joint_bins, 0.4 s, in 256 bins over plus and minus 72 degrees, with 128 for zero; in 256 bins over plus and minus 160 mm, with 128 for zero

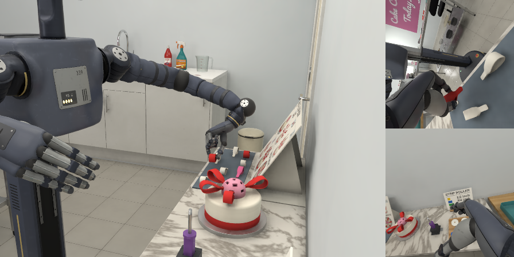R joints 50 97 -48 111 130 -39 22, 480 -342 320, 7 76 -64, 100 -9 0, 96, tips 15 -12 123, 21 106 124, 4 106 125, -13 107 122, -28 104 102. L joints 43 70 -55 79 -63 103 11, 399 402 69, 17 -51 -85, 96 29 2, 5, tips 15 -32 124, 15 -60 126, 6 -45 64, -10 -41 58, -21 -41 53. Torso joints 702. Base. Camera 928 -715 545, -47 84 -29, 87 49 2

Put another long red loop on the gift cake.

128 128 128 128 128 128 128 255 128 128 128 128 128 128 128 128 128 128 128 128 128 128 128 109 140 135 136 161 94 125 0 128 128 128 128 128 128 128 128 128 127 127 127 128 128 127 128 128 128 128
